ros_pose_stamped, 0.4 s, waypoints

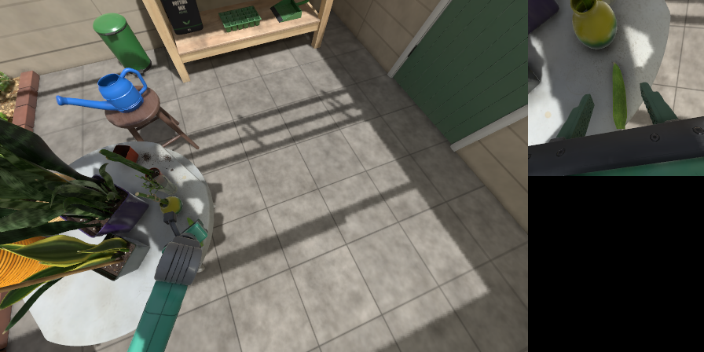R 286 251 616, 34 33 -88, 69 -72 0, 66. Camera 256 3 1222, 36 2 -93, 5 -100 0
pose: {position: {x: 0.2864, y: 0.2514, z: 0.6157}, orientation: {x: -0.900, y: -0.360, z: -0.227, w: 0.093}}
gripper: {position: 0.0663}

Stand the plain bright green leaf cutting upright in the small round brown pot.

pose: {position: {x: 0.2740, y: 0.2419, z: 0.6026}, orientation: {x: -0.877, y: -0.330, z: -0.326, w: 0.121}}
gripper: {position: 0.0553}
